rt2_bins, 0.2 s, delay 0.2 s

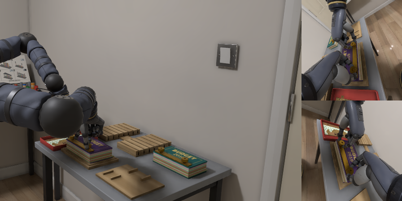R 470 -111 76, 0 -1 -100, 55 84 -1, 10, tips 15 29 124, 16 64 124, 7 45 63, -10 42 56, -22 41 51. L 448 8 75, 0 1 -100, -53 85 1, 9, tips 15 -31 124, 15 -66 125, 6 -44 65, -10 -42 58, -22 -41 53. Base. Camera 104 -1150 482, 50 84 -21, 86 -51 4

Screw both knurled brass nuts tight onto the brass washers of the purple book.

0 129 128 128 128 128 93 255 127 124 130 127 131 129 128 128 128 128 128 128 128 128 128 129 127 128 128 128 93 255 128 126 128 128 129 128 128 128 127 128 127 127 128 127 127 128 128 128
